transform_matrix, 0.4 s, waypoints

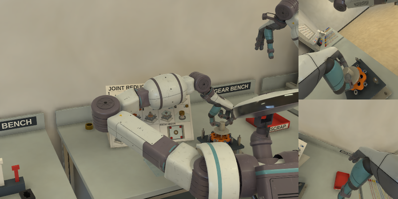R 720 -221 459, 0 0 -100, 100 0 0, 119, tips 21 -13 152, 30 130 154, 6 130 155. L 596 -4 140, 1 -3 -100, -12 99 -3, 10, tips 24 -36 133, 26 -78 135, 9 -56 79. Base. Camera -961 575 959, 91 -14 -39, -14 -99 2
right matrix: 0.000 1.000 0.004 0.720 1.000 0.000 -0.001 -0.221 -0.001 0.004 -1.000 0.459; gripper: 0.119; thumb: 0.021 -0.013 0.152; index: 0.030 0.130 0.154; middle: 0.006 0.130 0.155
left matrix: -0.993 -0.117 0.007 0.596 -0.117 0.993 -0.028 -0.004 -0.003 -0.028 -1.000 0.140; gripper: 0.010; thumb: 0.024 -0.036 0.133; index: 0.026 -0.078 0.135; middle: 0.009 -0.056 0.079
base: 0.000 0.000 0.000

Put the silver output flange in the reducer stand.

right matrix: 0.000 1.000 0.000 0.719 1.000 0.000 0.000 -0.221 0.000 0.000 -1.000 0.459
left matrix: -0.991 -0.134 0.007 0.593 -0.134 0.991 -0.028 -0.002 -0.003 -0.028 -1.000 0.138; gripper: 0.000; thumb: 0.025 -0.049 0.128; index: 0.029 -0.065 0.129; middle: 0.009 -0.056 0.078
